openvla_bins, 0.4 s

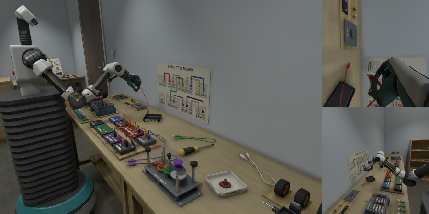R -150 -115 1480, 60 80 8, 28 -30 91, 0, tips 21 36 106, 19 56 108, 6 45 63, -10 43 56, -22 42 50. Base. Camera 533, -3 -95 -31

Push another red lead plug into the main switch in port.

96 182 73 128 201 142 0 128 128 128 128 128 128 128 128 128 128 128 128 128 128 128 128 128 128
